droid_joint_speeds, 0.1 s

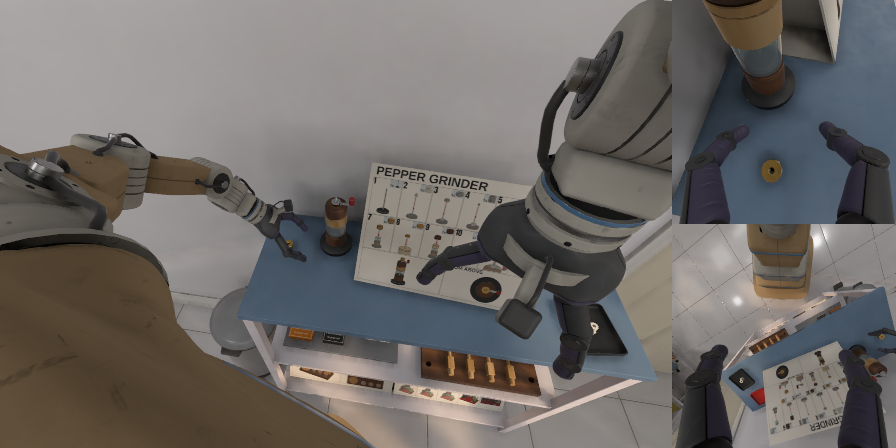R joints 122 -14 -89 88 -84 31 104, 282 30 406, 0 0 -100, 0 100 0, 126, tips 0 -74 146, 0 74 147. L joints 34 60 -71 57 -26 28 128, 402 459 45, 44 -46 -77, -73 -68 -1, 81, tips 0 49 146, 0 -49 146. Torso joints 626. Base. Head 41 49. Camera 74 56 713, 49 43 -76, 66 -75 0

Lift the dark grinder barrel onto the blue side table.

[0.01, 0.00, -0.01, -0.03, 0.00, 0.02, -0.03, 0.00, 0.000, 0.000, 0.000, 0.000, 0.000, 0.000, -1.19, -0.21, 0.36, 0.66, 2.21, -0.65, 1.00, 0.35, 0.000, 0.000, 0.000, 0.000, 0.000, 0.000, -0.005, 0.000, 0.000, 0.00, 0.00, 0.00]
